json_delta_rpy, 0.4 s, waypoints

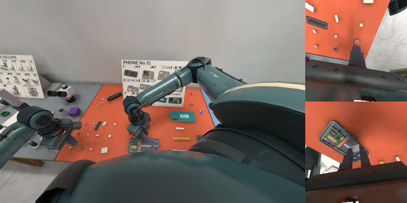R 311 -142 56, -20 -8 -98, 40 -92 0, 20. L 456 154 79, 0 0 -100, -79 62 -1, 0. Base. Head -34 47. Camera 95 -45 558, 56 -38 -73, -56 -83 0

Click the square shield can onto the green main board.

{"right": {"position": {"x": 11.6, "y": 51.8, "z": -9.4}, "rotation": {"roll": 0.2, "pitch": -0.1, "yaw": 18.0}, "grip": 0.17}, "left": {"position": {"x": 0.1, "y": 0.0, "z": 0.1}}, "base": {"forward": 0.0, "left": 0.2, "turn_left": 0.0}, "head": {"pan": 0.1, "tilt": 0.0}}
